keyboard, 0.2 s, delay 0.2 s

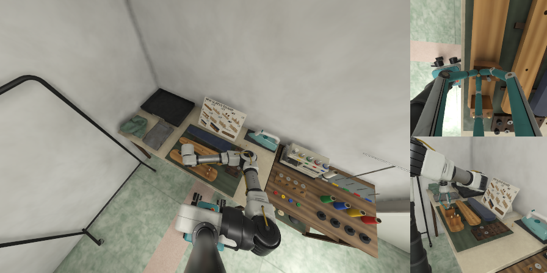R -108 1083 356, 1 100 3, 81 -2 58, 5, tips 0 -8 199, 8 4 199, -8 5 199. Base. Camera 1991, 0 87 49, 100 0 0

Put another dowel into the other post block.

> f1 z5 thumb 0 -2 0 index 1 1 0 middle -2 1 0
